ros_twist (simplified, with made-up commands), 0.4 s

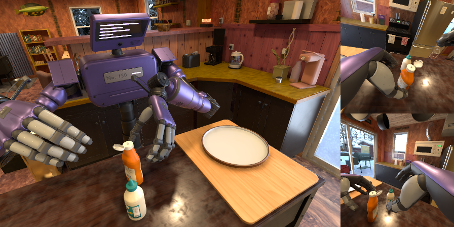R 759 -333 1258, 21 65 -73, 89 19 42, 120, tips 26 9 218, 37 155 220, 7 155 219, -22 156 213, -48 159 190. L 734 -121 1121, 15 -69 -71, -98 -22 1, 126, tips 26 -6 218, 37 -158 219, 7 -159 219, -22 -160 213, -47 -149 193. Camera 1319 -278 1595, -78 41 -48, 48 87 -5

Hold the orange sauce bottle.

right_twist: {linear: {x: 0.000, y: 0.000, z: 0.000}, angular: {x: 0.00, y: 0.00, z: 0.00}}
right_gripper: {position: 0.120}
right_thumb: {thumb_x: 0.000, thumb_y: 0.000, thumb_z: 0.000}
right_index: {index_x: 0.000, index_y: 0.000, index_z: 0.000}
right_middle: {middle_x: 0.000, middle_y: 0.000, middle_z: 0.000}
right_ring: {ring_x: 0.000, ring_y: 0.000, ring_z: 0.000}
right_little: {little_x: 0.000, little_y: 0.000, little_z: 0.000}
left_twist: {linear: {x: 0.022, y: -0.096, z: -0.099}, angular: {x: 0.00, y: 0.00, z: 0.01}}
left_gripper: {position: 0.111}
left_thumb: {thumb_x: 0.001, thumb_y: -0.012, thumb_z: 0.000}
left_index: {index_x: 0.000, index_y: 0.014, index_z: 0.000}
left_middle: {middle_x: 0.000, middle_y: 0.014, middle_z: 0.000}
left_ring: {ring_x: 0.000, ring_y: 0.014, ring_z: 0.000}
left_little: {little_x: 0.000, little_y: 0.000, little_z: 0.000}
